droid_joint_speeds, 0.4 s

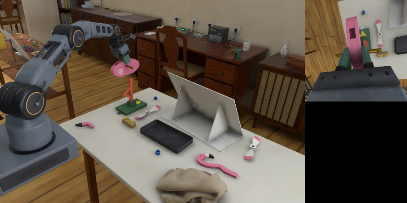R joints -24 56 49 -13 53 -150, 702 247 1077, 43 -1 -90, -1 -100 0, 29. Torso joints 585. Base. Camera -167 -838 1556, 62 62 -47, 71 -71 1

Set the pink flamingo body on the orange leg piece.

[0.00, 0.05, -0.09, 0.02, 0.04, -0.02, 1.00, 0.000, 0.000, 0.000, 0.000]
